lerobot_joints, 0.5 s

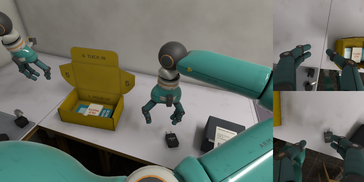R joints 129 90 -78 128 -70 90 -39, 408 -227 101, 1 1 -100, 29 -96 -1, 66, tips 0 -42 145, 12 41 147, -12 41 147. L joints 142 96 -92 120 -78 79 -37, 498 270 137, 28 -8 -96, -2 -100 8, 40, tips 0 29 145, 12 -28 147, -12 -28 146. Torso joints 322. Base. Camera -5 -217 537, 77 15 -62, 20 -98 2
{"right_j1.pos": 128.9, "right_j2.pos": 89.6, "right_j3.pos": -77.5, "right_j4.pos": 128.3, "right_j5.pos": -69.5, "right_j6.pos": 90.0, "right_j7.pos": -39.4, "right_grip.pos": 53, "right_thumb_x.pos": 0.0, "right_thumb_y.pos": -42.3, "right_thumb_z.pos": 145.4, "right_index_x.pos": 11.5, "right_index_y.pos": 41.3, "right_index_z.pos": 146.9, "right_middle_x.pos": -11.5, "right_middle_y.pos": 41.3, "right_middle_z.pos": 146.6, "left_j1.pos": 142.0, "left_j2.pos": 96.3, "left_j3.pos": -92.5, "left_j4.pos": 119.6, "left_j5.pos": -77.5, "left_j6.pos": 78.8, "left_j7.pos": -37.5, "left_grip.pos": 32, "left_thumb_x.pos": 0.0, "left_thumb_y.pos": 29.0, "left_thumb_z.pos": 145.3, "left_index_x.pos": 11.5, "left_index_y.pos": -28.1, "left_index_z.pos": 146.7, "left_middle_x.pos": -11.5, "left_middle_y.pos": -28.0, "left_middle_z.pos": 146.4, "t1.pos": 321.9, "forward.pos": 0.0, "left.pos": 0.0, "turn_left.pos": 0.0}

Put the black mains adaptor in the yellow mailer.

{"right_j1.pos": 120.1, "right_j2.pos": 99.1, "right_j3.pos": -79.6, "right_j4.pos": 134.0, "right_j5.pos": -76.1, "right_j6.pos": 84.3, "right_j7.pos": -49.2, "right_grip.pos": 53, "right_thumb_x.pos": 0.0, "right_thumb_y.pos": -42.0, "right_thumb_z.pos": 145.3, "right_index_x.pos": 11.5, "right_index_y.pos": 41.8, "right_index_z.pos": 146.9, "right_middle_x.pos": -11.5, "right_middle_y.pos": 41.6, "right_middle_z.pos": 146.7, "left_j1.pos": 142.0, "left_j2.pos": 96.2, "left_j3.pos": -92.5, "left_j4.pos": 119.6, "left_j5.pos": -77.5, "left_j6.pos": 78.9, "left_j7.pos": -37.5, "left_grip.pos": 32, "left_thumb_x.pos": 0.0, "left_thumb_y.pos": 29.4, "left_thumb_z.pos": 145.5, "left_index_x.pos": 11.5, "left_index_y.pos": -29.0, "left_index_z.pos": 146.7, "left_middle_x.pos": -11.5, "left_middle_y.pos": -28.1, "left_middle_z.pos": 146.4, "t1.pos": 321.9, "forward.pos": -0.2, "left.pos": 0.2, "turn_left.pos": 0.0}
